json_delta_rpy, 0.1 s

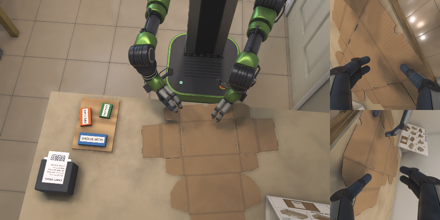R 614 -148 99, 61 64 -46, 31 34 89, 62, tips 0 -39 145, 12 41 146, -12 41 146. L 598 42 41, 42 -30 -85, -69 51 -52, 66, tips 0 42 146, 12 -41 146, -12 -41 146. Base. Camera 1063 -116 1193, -37 -5 -93, -10 100 -2

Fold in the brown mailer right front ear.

{"right": {"grip": 0.52}, "left": {"grip": 0.58}}
